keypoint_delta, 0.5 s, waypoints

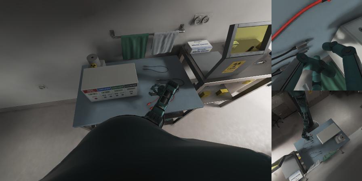R 139 744 436, -59 69 42, -67 -71 23, 34, tips 0 29 106, 20 12 152, -20 12 152. Base. Camera 791, 0 86 51, 100 0 0

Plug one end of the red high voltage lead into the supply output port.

R508505488470501406472507373t500500500i500500500m500500500
